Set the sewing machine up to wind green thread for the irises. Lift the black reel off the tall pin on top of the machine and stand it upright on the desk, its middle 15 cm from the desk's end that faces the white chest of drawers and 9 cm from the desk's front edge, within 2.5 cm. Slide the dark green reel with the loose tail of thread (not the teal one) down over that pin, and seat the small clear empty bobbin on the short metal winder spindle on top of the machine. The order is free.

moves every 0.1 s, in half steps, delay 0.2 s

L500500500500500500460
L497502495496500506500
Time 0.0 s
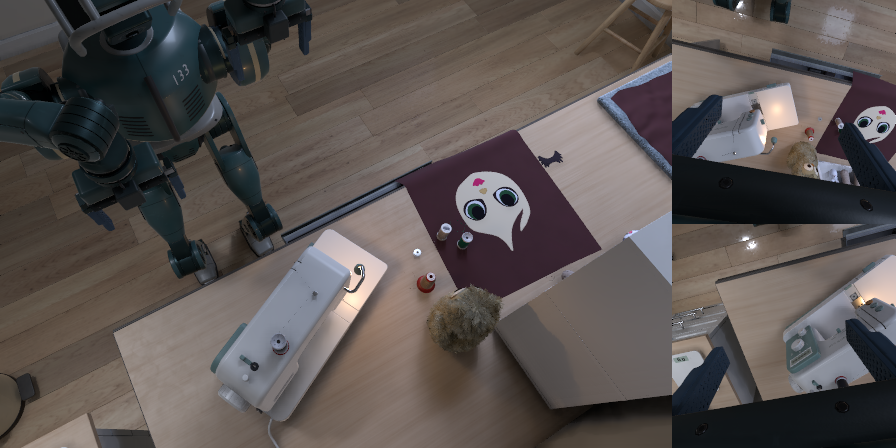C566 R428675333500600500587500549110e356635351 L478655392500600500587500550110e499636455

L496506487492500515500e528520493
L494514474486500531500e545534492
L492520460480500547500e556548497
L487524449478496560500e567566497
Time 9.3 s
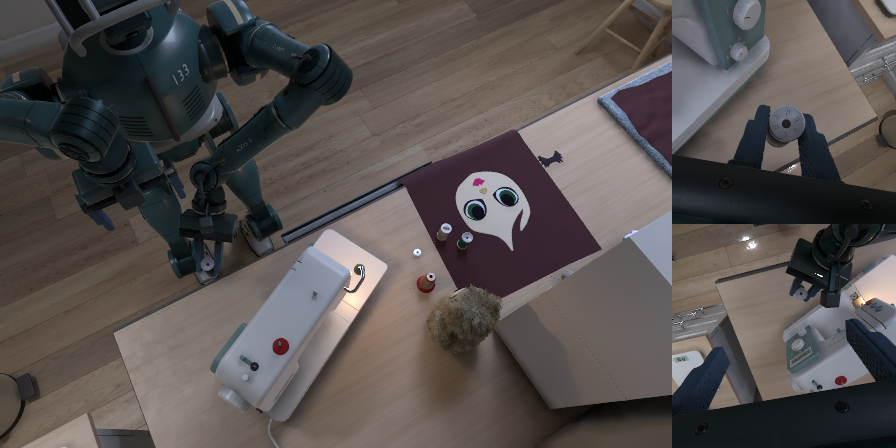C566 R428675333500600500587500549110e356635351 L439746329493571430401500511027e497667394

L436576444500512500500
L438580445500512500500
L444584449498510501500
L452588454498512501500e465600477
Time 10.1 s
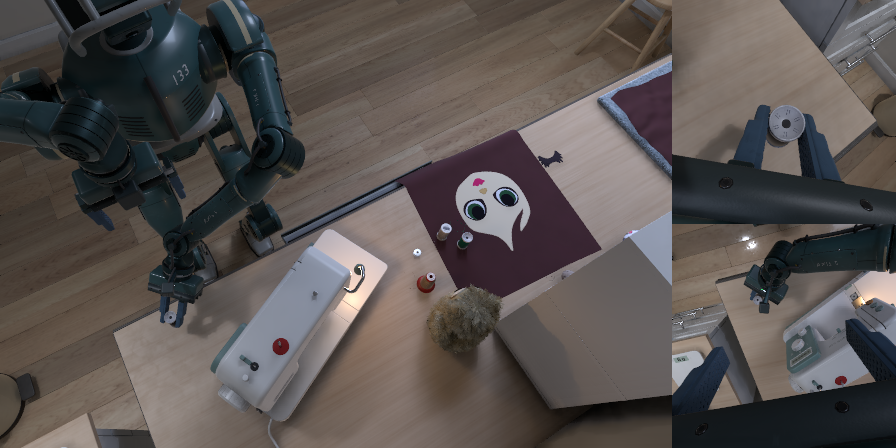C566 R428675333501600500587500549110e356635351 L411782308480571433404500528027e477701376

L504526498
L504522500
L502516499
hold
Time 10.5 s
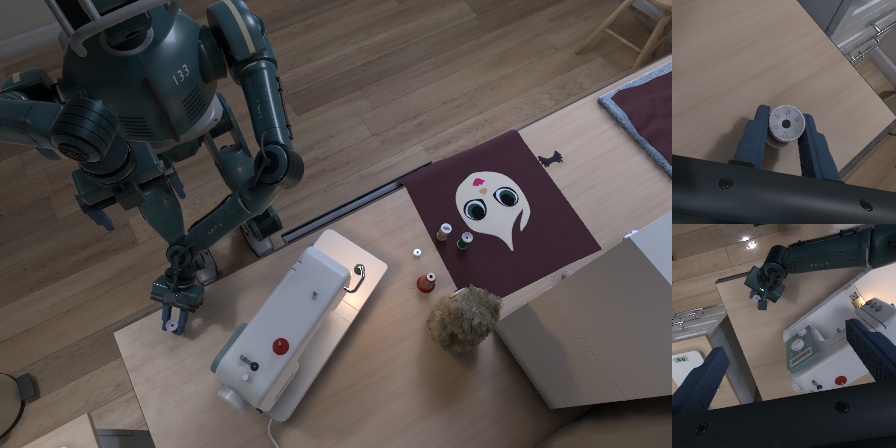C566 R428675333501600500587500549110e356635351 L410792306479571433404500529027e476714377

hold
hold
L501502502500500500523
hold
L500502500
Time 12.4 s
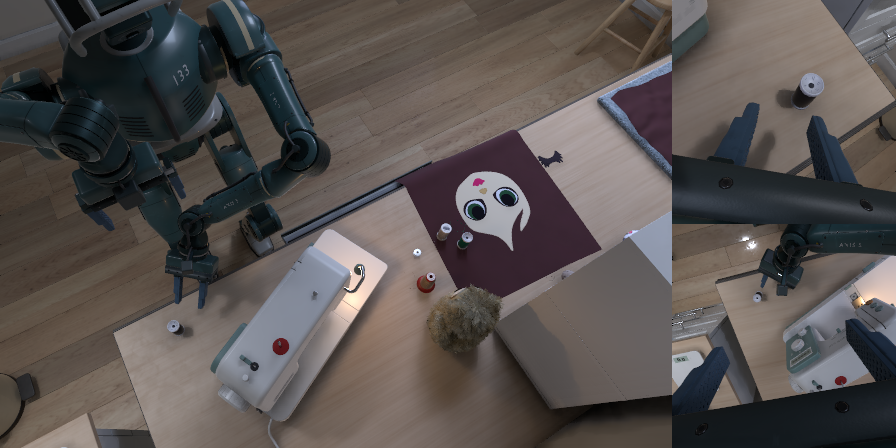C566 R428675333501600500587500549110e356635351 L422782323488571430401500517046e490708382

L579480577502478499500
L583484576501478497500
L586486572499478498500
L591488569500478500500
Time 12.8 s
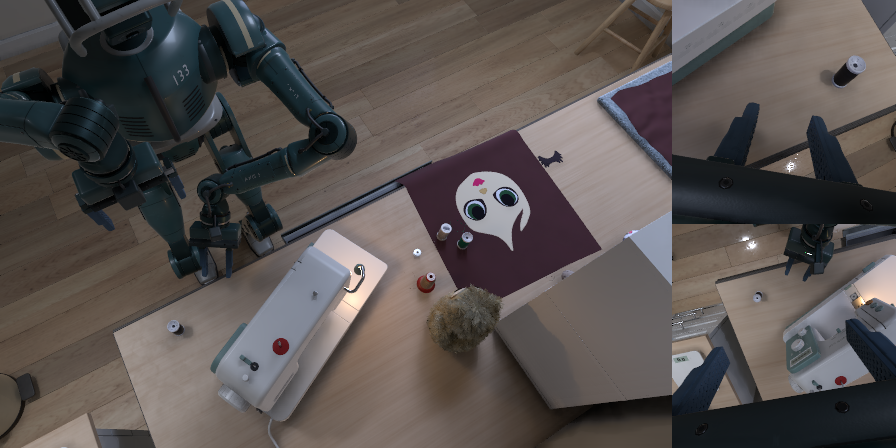C566 R428675333501600500587500549110e356635351 L436777337497571430400499504046e504705390

L594488566500478500500
L596488561502476499500
L598490557502476499500
L600490552500478500500e553490606
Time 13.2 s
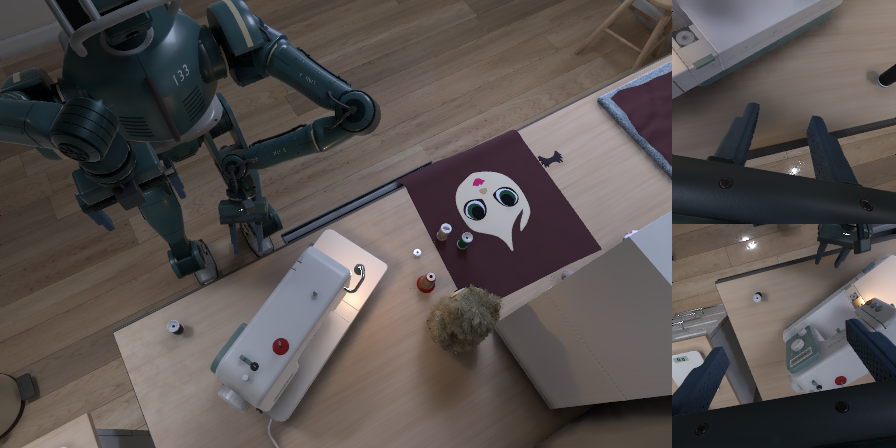C566 R428675333501600500587500549110e356635351 L457773353509571430401499486046e517703404

L602490546500478500500e549500621
L607492542500478500500e539512637
L609492537499478498500e526508634
L609492532499478498500e513502625
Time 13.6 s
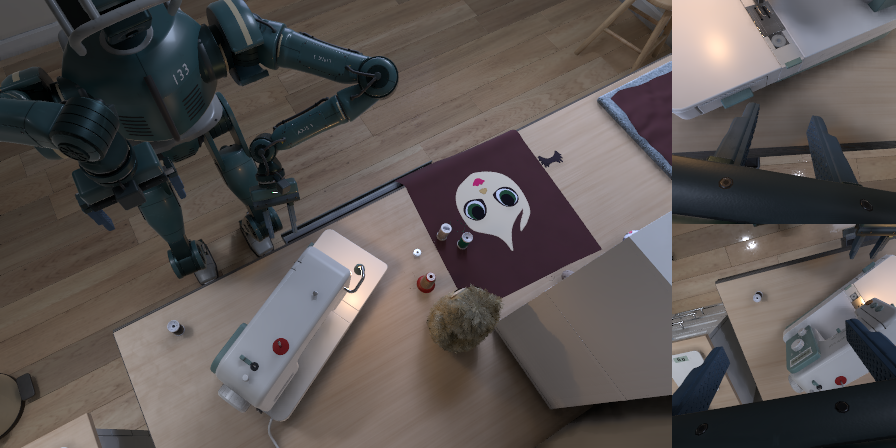C566 R428675333501600500587500549110e356634351 L479771364521571433405499470046e528701426

L609494528500478500500e503502616
L611496524502478499500e497494601
L612496521500478500500
L611500518500478500500
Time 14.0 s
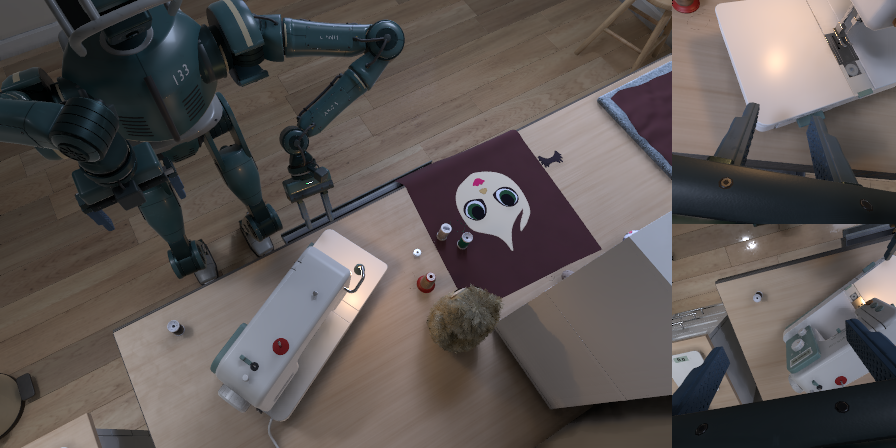C566 R428675333501600500587500549110e356635351 L502770371531571437410499456046e532702453

L612504515500478500500
L613510508500478500500
L611516500499478498500
L607526487500478500500
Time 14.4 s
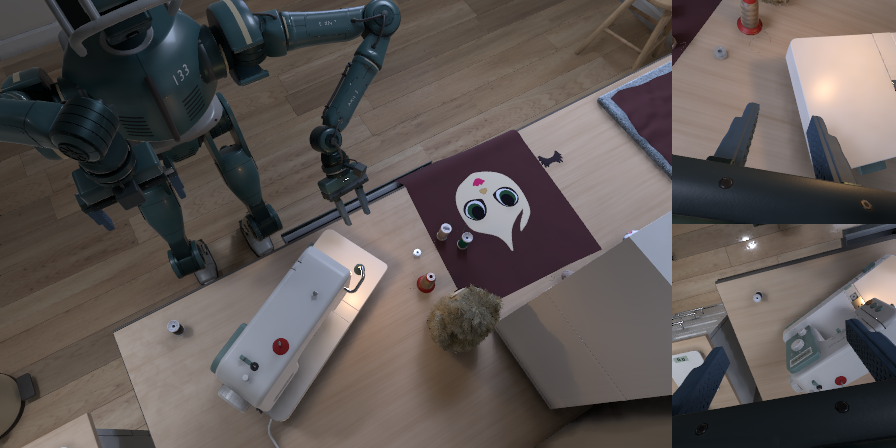C566 R428675333501600500587500549110e356635351 L525770374541571443419500442046e530701468

L600536477500478500500
L593548467500478500500
L585556464502480499500e511506426
L568560465500484500500
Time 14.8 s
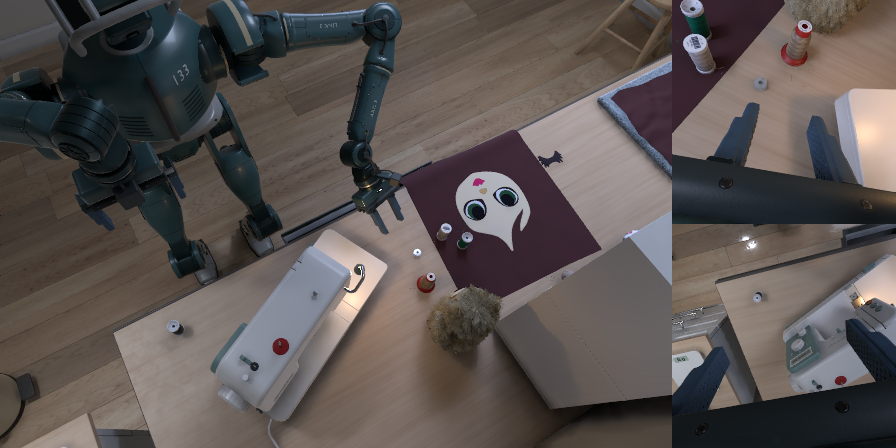C566 R428675333501600500587500549110e356635351 L545775372548571449427499431046e531701466

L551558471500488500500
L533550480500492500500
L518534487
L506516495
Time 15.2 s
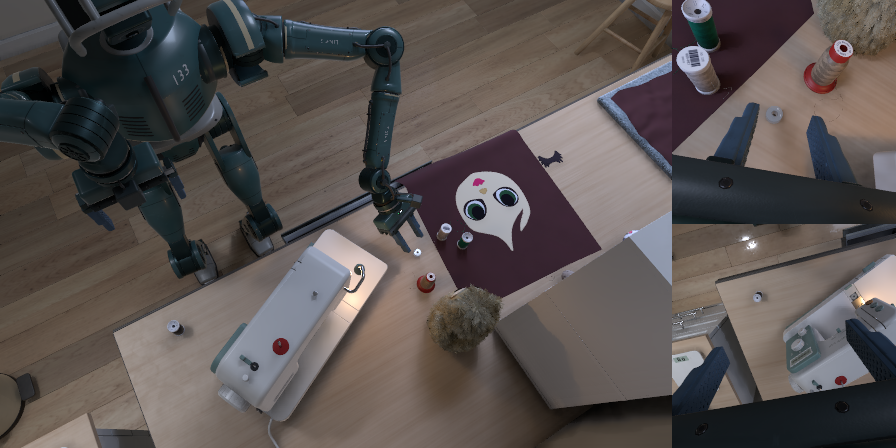C566 R428675333501600500587500549110e356635351 L561788365555571456437500422046e532705451

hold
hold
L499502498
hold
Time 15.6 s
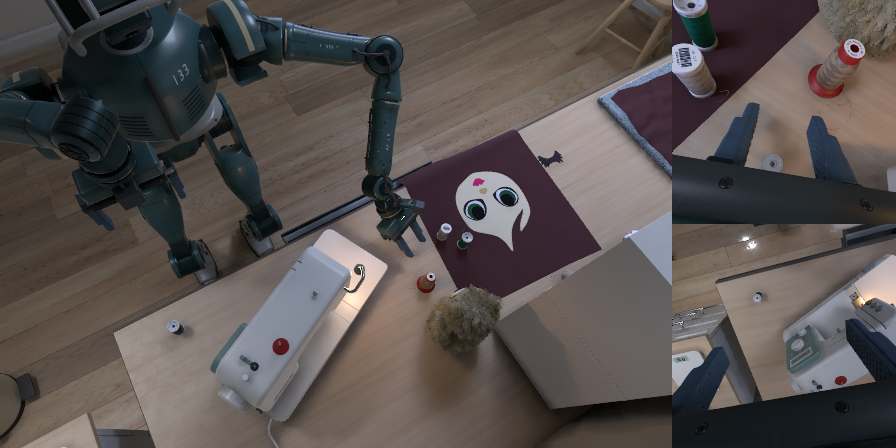C566 R428675333501600500587500549110e356635351 L563791363555571456437500422046e532707447

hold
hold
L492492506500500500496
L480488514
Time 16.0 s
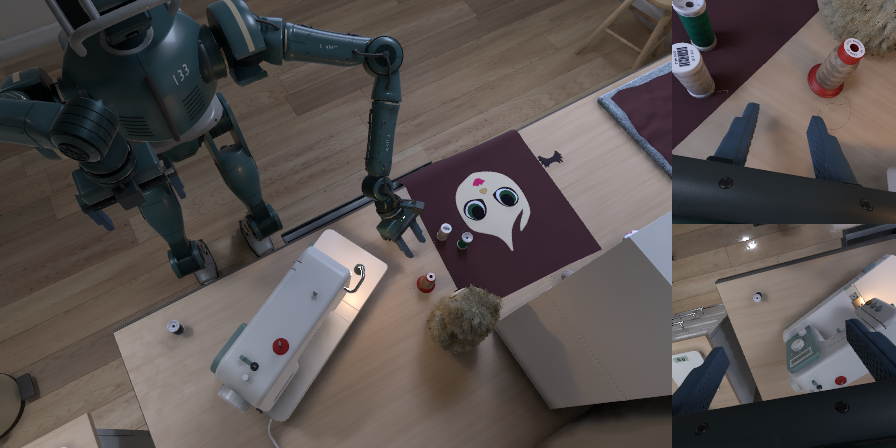C566 R428675333501600500587500549110e356635351 L563792363555571456437500422046e532707447

L462490527500502500500
L444500536
L435506540500502500500
L439508538500502500500
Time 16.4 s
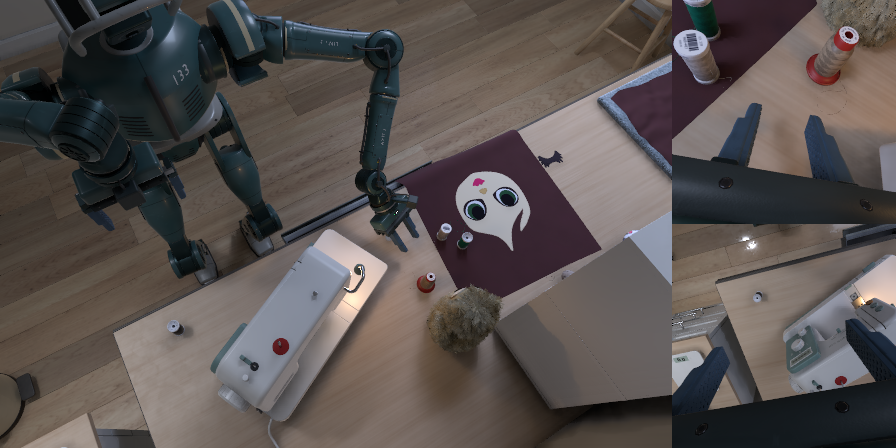C566 R428675333501600500587500549110e356635351 L557790367555571455437500423042e532706451

L452506530
L467506520500502500500
L485502510
hold
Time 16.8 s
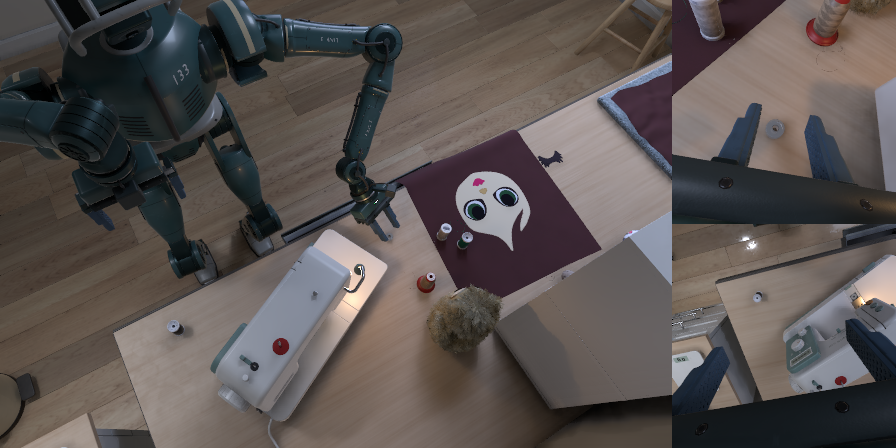C566 R428675333501600500587500549110e356635351 L545791374554571455436500423042e531707457

hold
hold
L506512499500500500496
L511524499
L514534498500500500496
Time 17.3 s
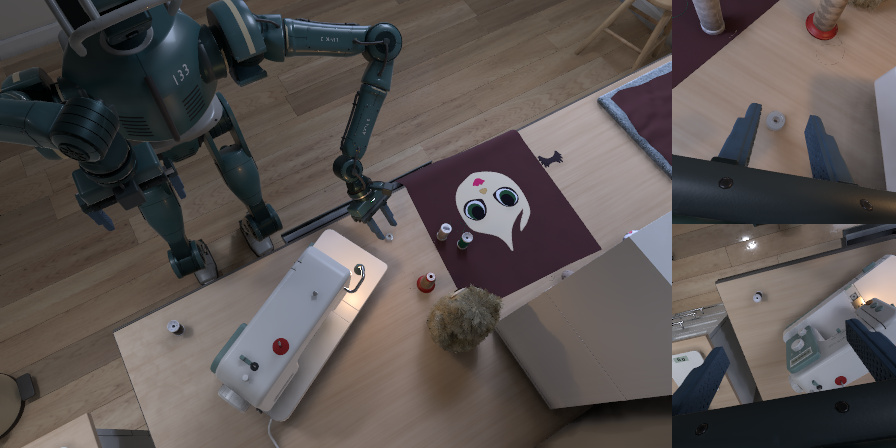C566 R428675333501600500587500549110e356635351 L544791375554571454435500424042e531707458

L516534497
L513528498500500500495
L507520497
Le501498488
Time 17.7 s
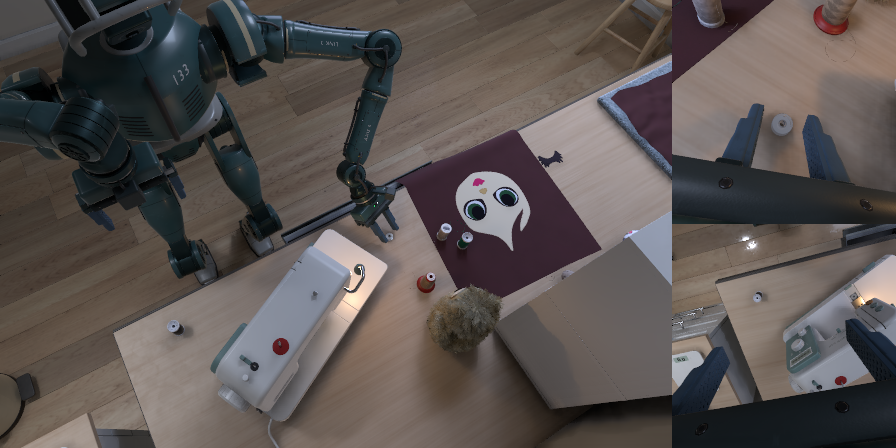C566 R428675333501600500587500549110e356635351 L547798375554571455436500424038e531710455

hold
hold
hold
hold
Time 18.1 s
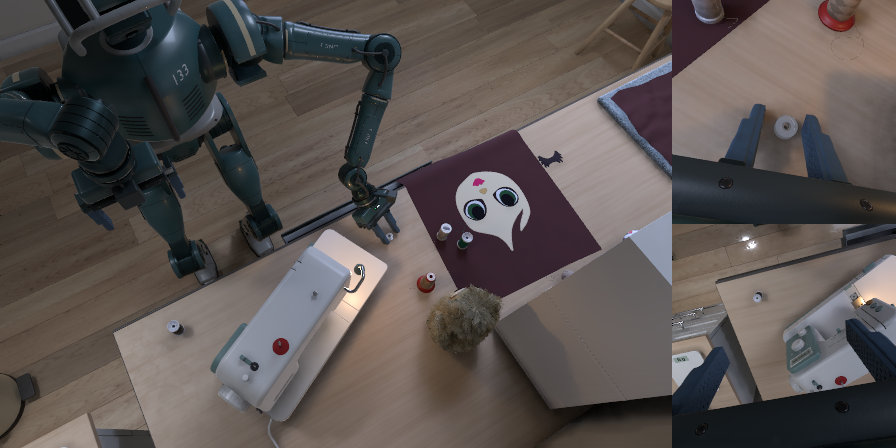C566 R427675333501600500587500549110e356635351 L548800375554571455435500424036e531710453

hold
L500504500500500500496
hold
L499504498499500503496
L498504496499500503496
L498504496499502503496
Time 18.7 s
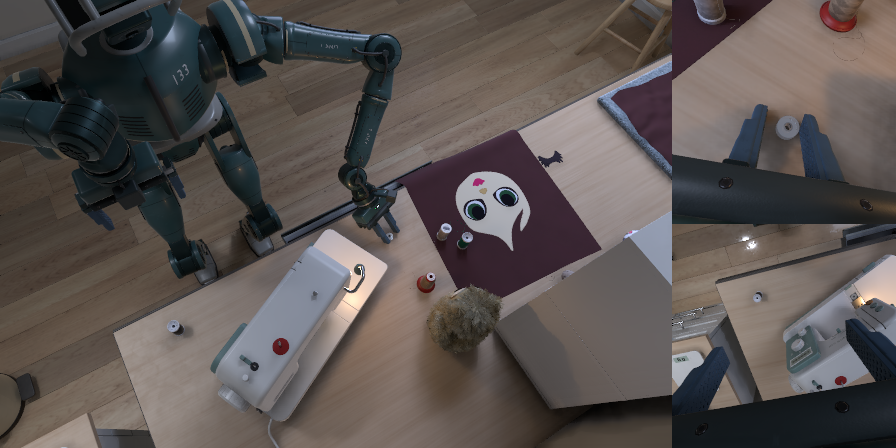C566 R427675333501600500587500549110e356635351 L548800375555570455436501423030e531710453

L498504496500502500496
L498504496500502500496
L497504495499500503496
hold
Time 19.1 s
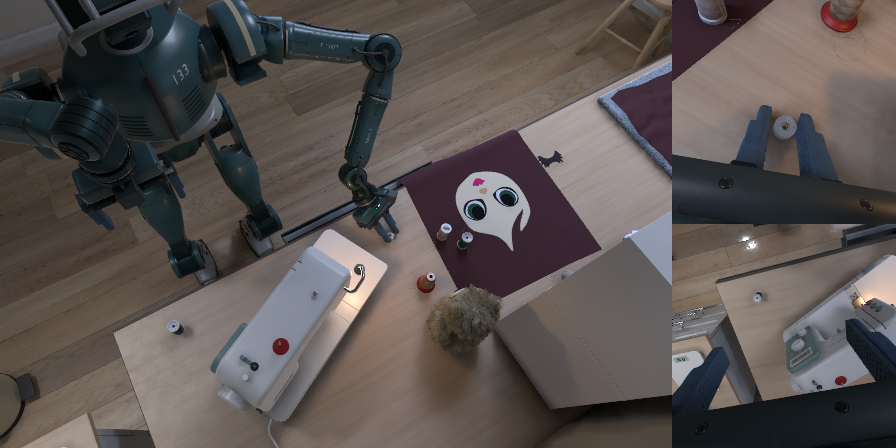C566 R427675333501600500587500549110e356635351 L548800375555570455436501423024e531710453

L497504495498502501496
hold
L499504498501500502496
L499504498499500503500
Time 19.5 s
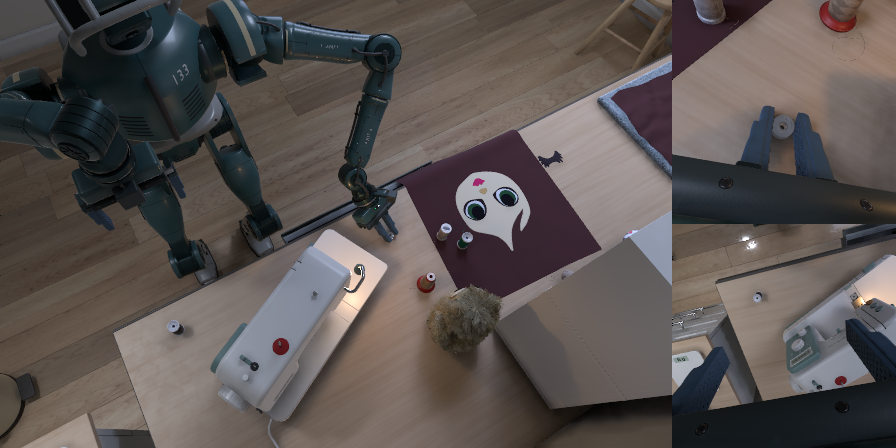C566 R427675333501600500587500549110e356635351 L548800375555570455436501423020e531710453

L499504498498500501496
L499496498500502500505
L499484498501502502500
L496464502
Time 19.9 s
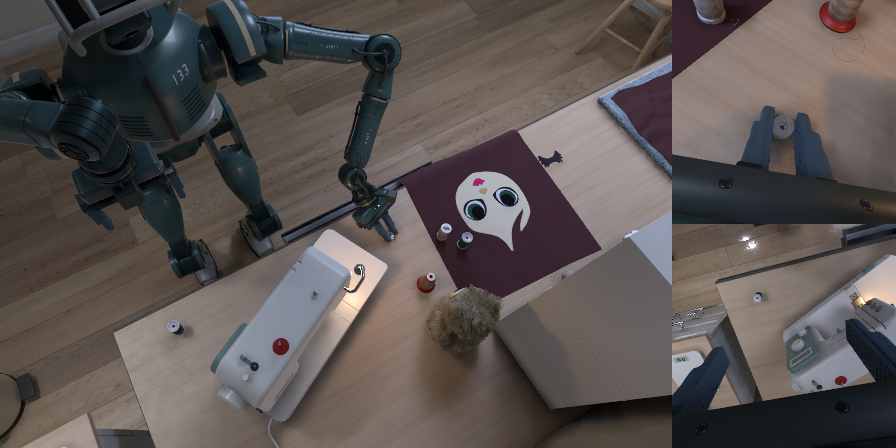C566 R427675333501600500587500549110e356635351 L548800375555570455436500423019e531710453

L490444507
L489442510
L491456509
L495474507
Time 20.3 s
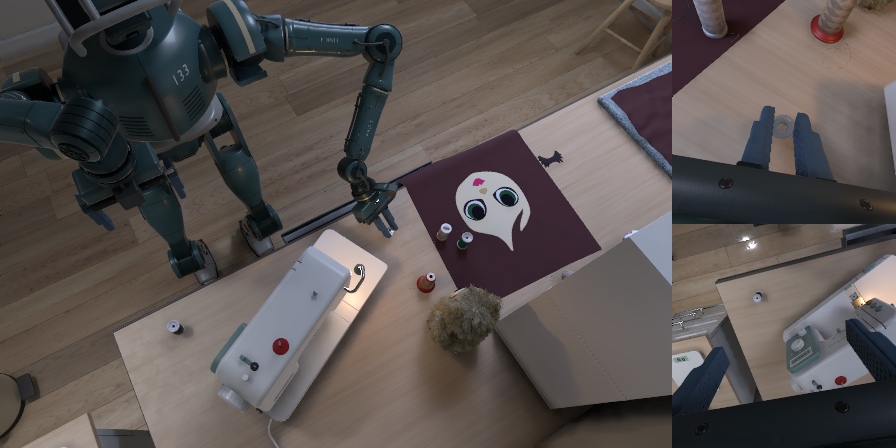C566 R428675333501600500587500549110e356635351 L547793375554571454435500424019e531707457

L499488503
hold
hold
hold
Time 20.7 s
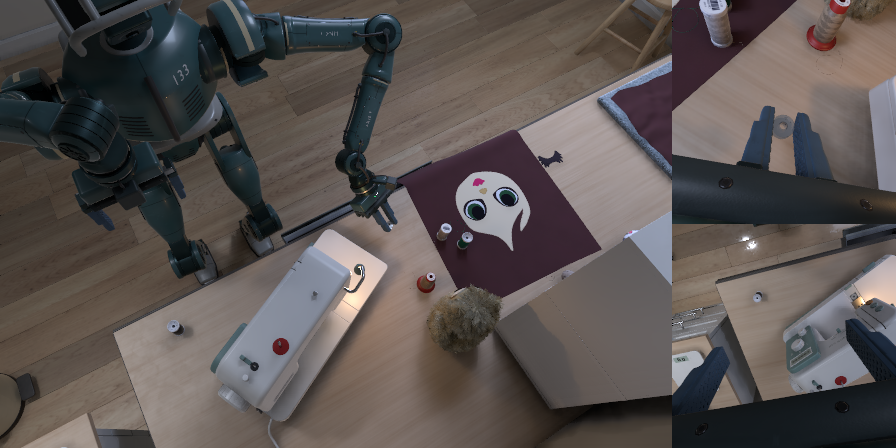C566 R428675333501600500587500549110e356635351 L546786376554571455435500424019e531705462

L497486499
L496470495
L490446489500504500500
L483428484500510500500
L476410474499516498500
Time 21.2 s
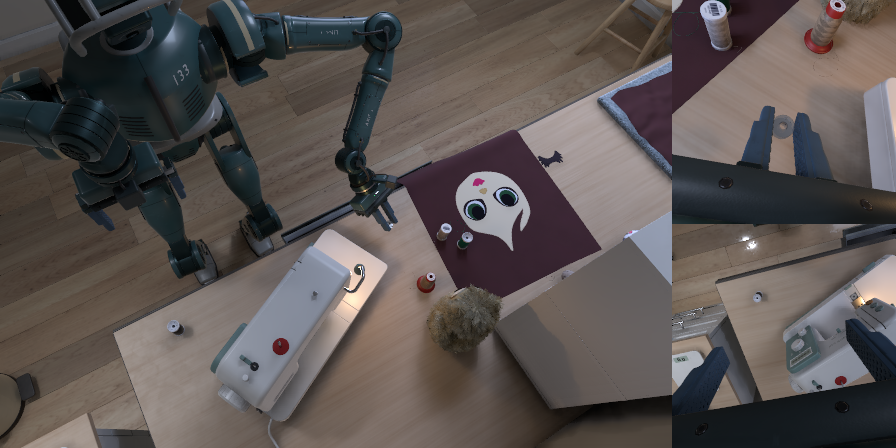C566 R428675333500600500587500549110e356635351 L545783376554571454435500424019e531704463

L468402466499520498500
L463400460500520500500
Re500500500 L462402458500520500500e501470493
L460404457500522500500
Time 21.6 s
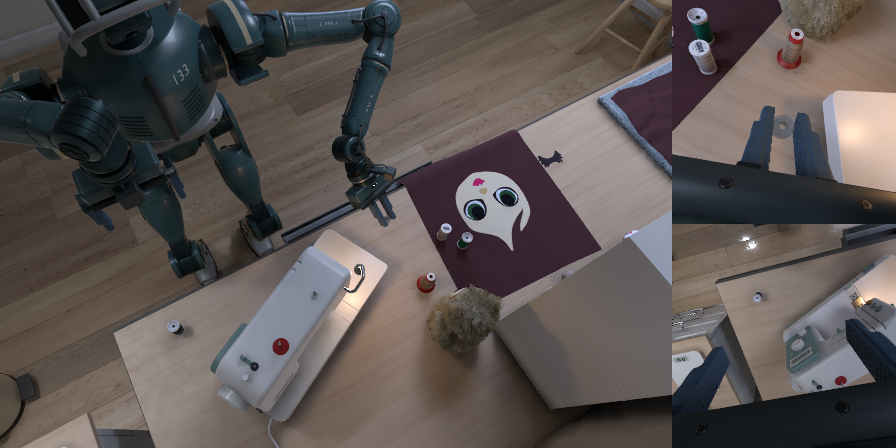C566 R428675333500600500587500549110e356635351 L540766371549570449428500431019e530700467

L459404456500522500500
L456406455502522499500
L454408451500522500500
L453410449500522500500
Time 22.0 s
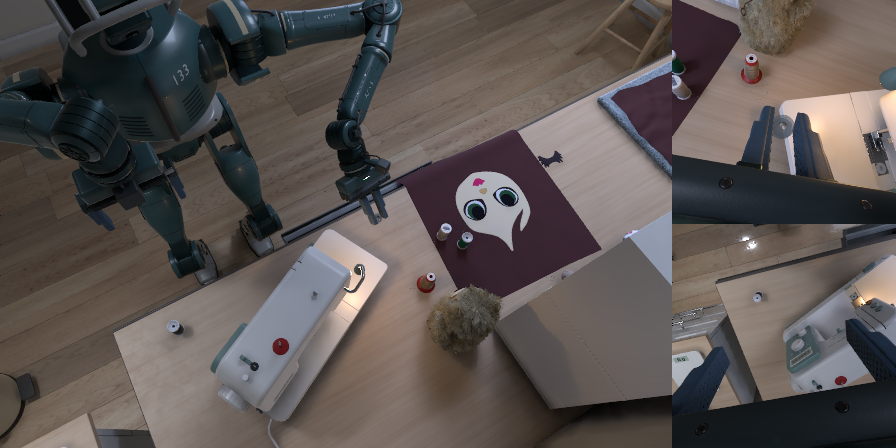C566 R428675333500600500587500549110e356635351 L532745362541571442418500442019e531694465

L450412446500520500500
L446420444500520500500e496454444
L441428437500522500500e493454439
L435442429500522500500e489454430
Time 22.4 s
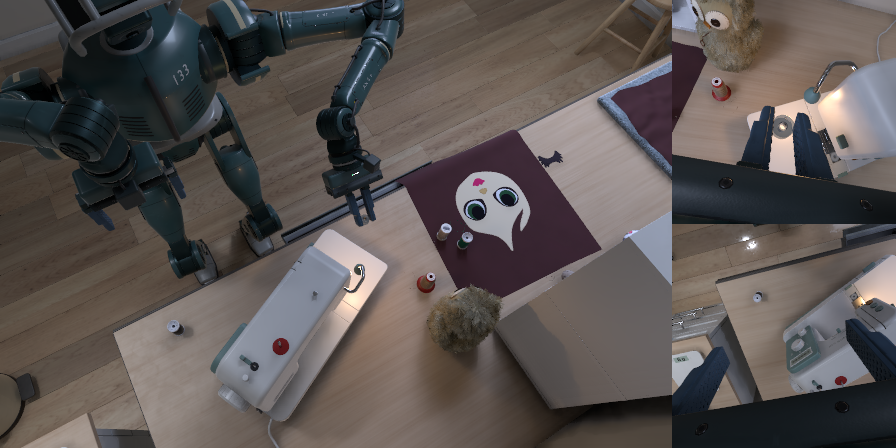C566 R428675333500600500587500549110e356635351 L523728352532571437411500454019e531687456

L430458423498522501500
L425474418498520501500
L424484416500520500500
L424492415500522500500
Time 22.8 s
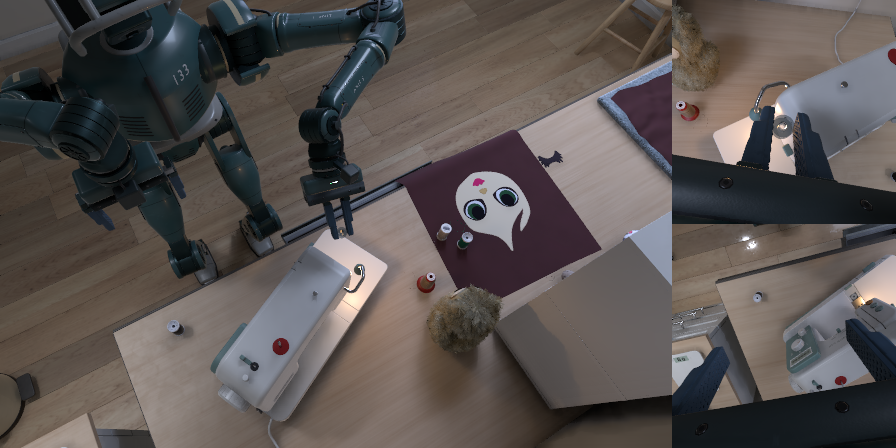C566 R428675333500600500587500549110e356635351 L509713336521571433405500470019e529677441

L423496413498522501500
L425502414498522501500e462492416
L427506413498522501500
L429510412498520501500
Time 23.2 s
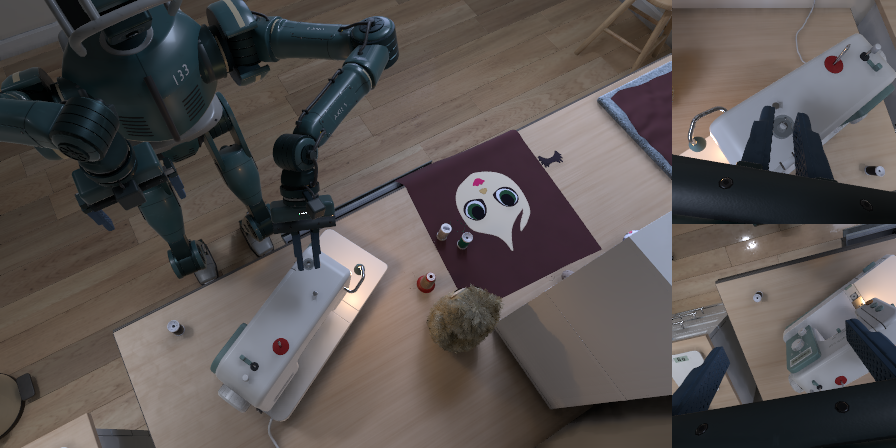C566 R428675333500600500587500549110e356635351 L494711321512571431401500483019e523675422

L432514413498520501500
L441520419499518498500
L455526429499512498500
L474524446498506501500
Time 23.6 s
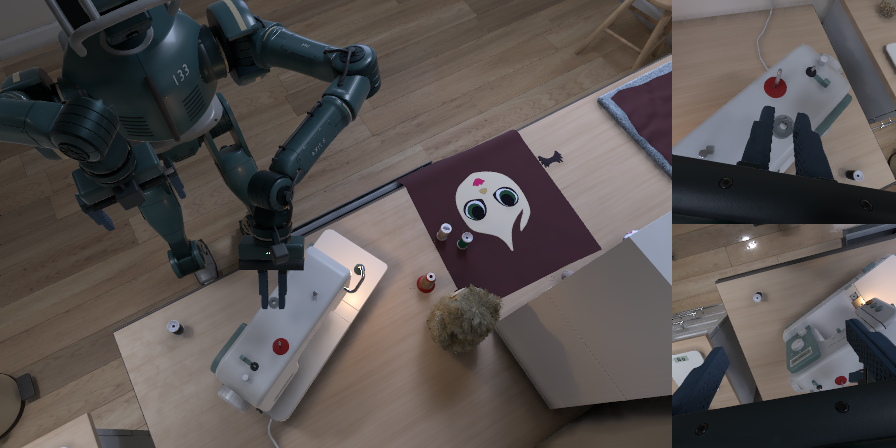C566 R428675333500600500587500549110e356635351 L477713300499571430400499501019e513676405

L490520465498502501500
L499512485
hold
hold
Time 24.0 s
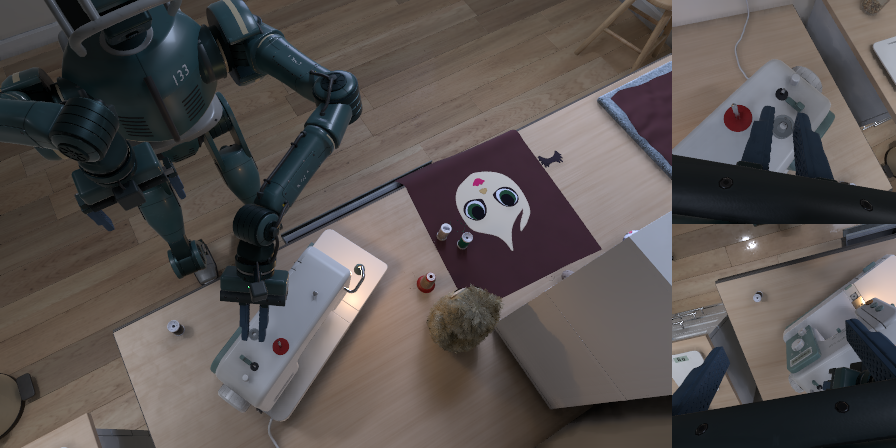C566 R428675333501600500587500549110e356635351 L470717288495571430400500507019e505680395

hold
hold
L503500501
hold
hold
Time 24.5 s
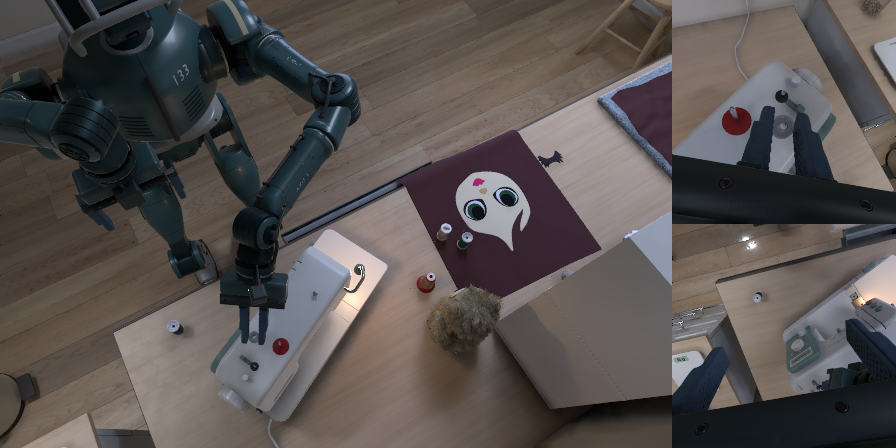C566 R428675333501600500587500549110e356635351 L470718287495571429400500507019e505680394

hold
L500502487
L499504470e477502480
L498506454
L498504450
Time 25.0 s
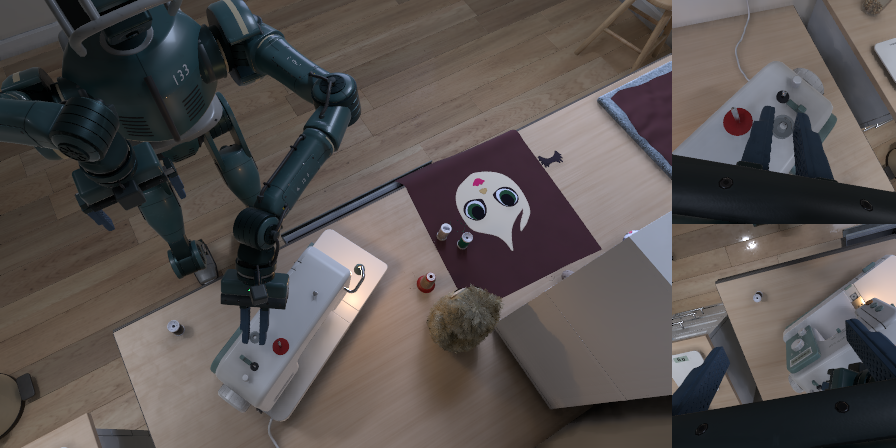C566 R428675333501600500587500549110e356635351 L470718287495571429400500507019e504681394

L499506461
L499510474
L498512487
L500514496
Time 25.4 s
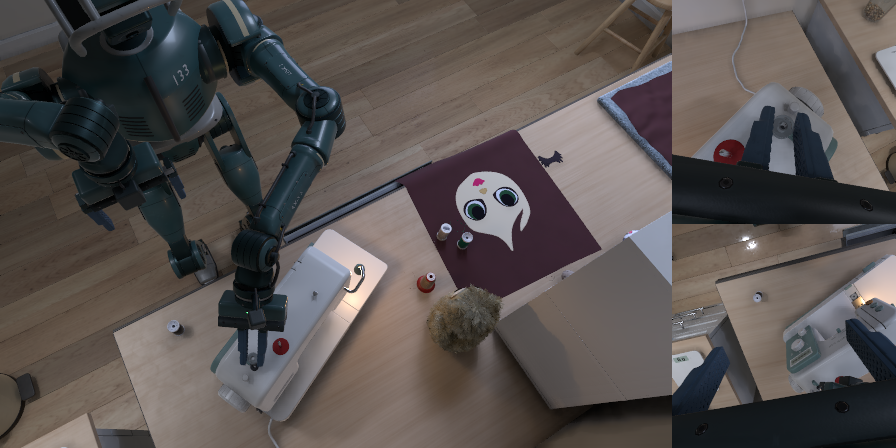C566 R428675333501600500587500549110e356635351 L470719278495571430400500507019e497683387

L502516499
L500516500
L500514500
L500514500
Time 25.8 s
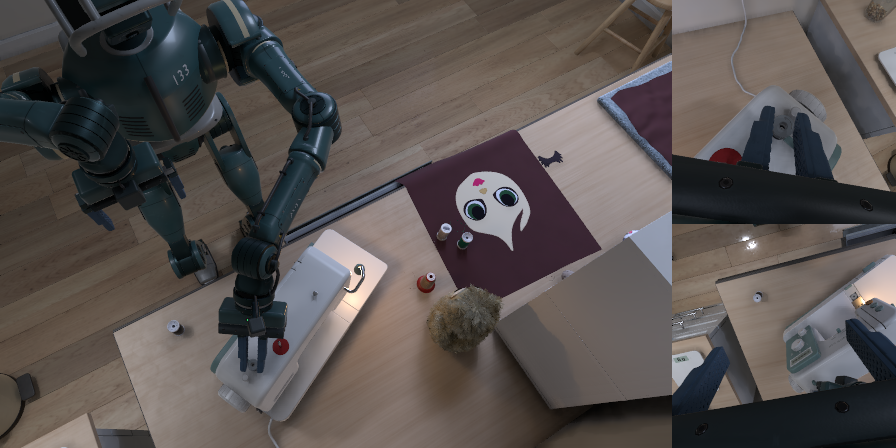C566 R428675333501600500587500549110e356635351 L470722276495571429400500507019e496685386

L500514500
L500514500
L500510500
hold
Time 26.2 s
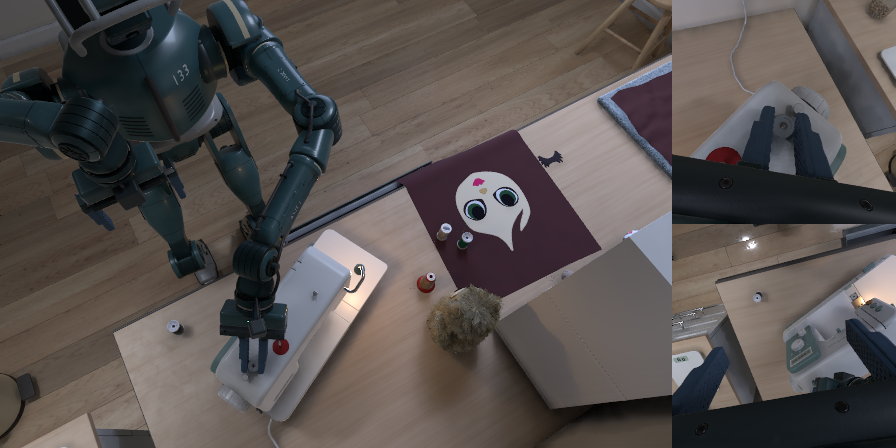C566 R428675333501600500587500549110e356635351 L470725276495571429400500507019e496687386

hold
L500506500502500499510
L500506500502500499508
hold
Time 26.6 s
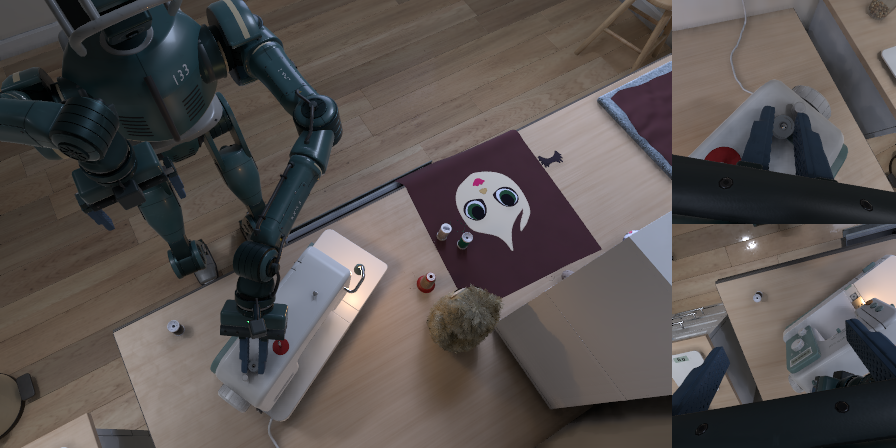C566 R428675333501600500587500549110e356635351 L470726276495570429400500507019e496687386

hold
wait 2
L497490504
L498474510
L500450527e519466522
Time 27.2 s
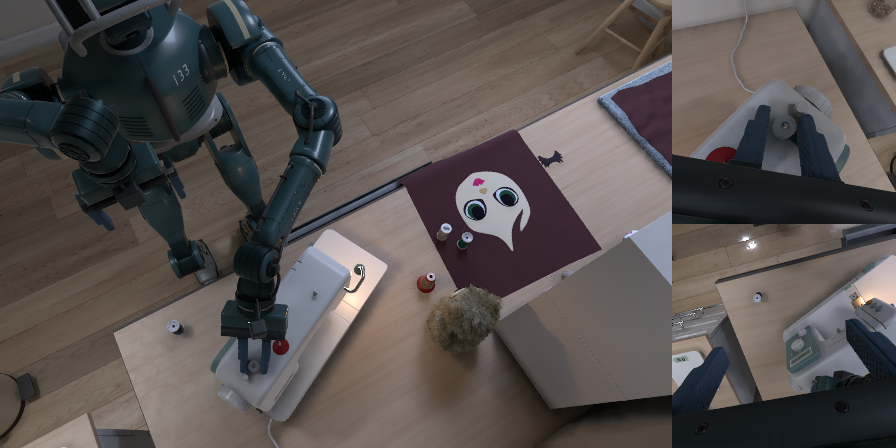C566 R428675333501600500587500549110e356635351 L470726276496571429400500506027e496687386

L508436545500500500523e532454534
L521436563e546454549
L537446573501496502500
L565462571501488502500
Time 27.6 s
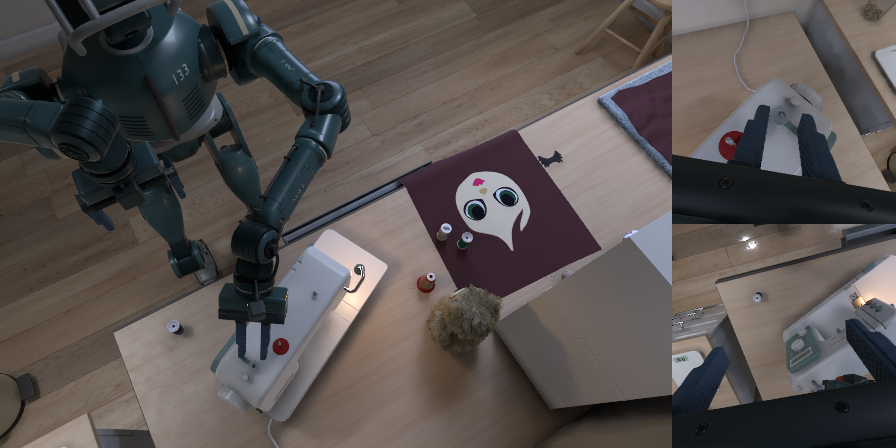C566 R428675333501600500587500549110e356634350 L471716283496571429400501506032e500681390

L588478562503482501500
L602492555503480501500
L604500550503478501500e542496560
L606510549503478501500e537498558
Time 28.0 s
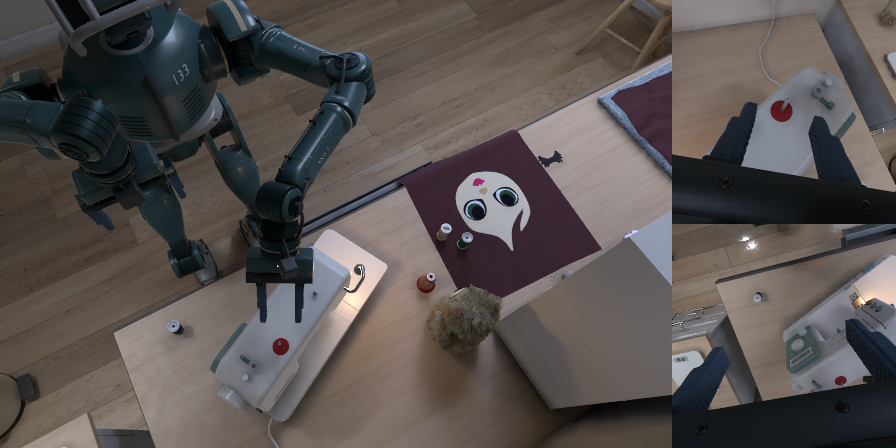C566 R428675333501600500587500549110e356635351 L485709297502571430400499497050e512676403

L604518550503478501500
L602528551503478501500
L598532551503476501500
L595538550502478499500
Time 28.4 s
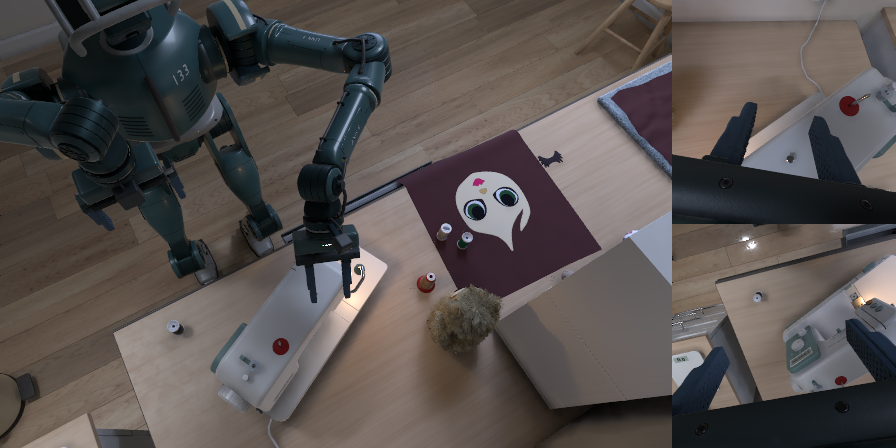C566 R427675333501600500587500549110e356635351 L505711306511572431401499483050e520676416

L595542550502478499500e523516553
L595544550503478501500e520516550
L593544551501478502500e517518545
L591548552503478501500
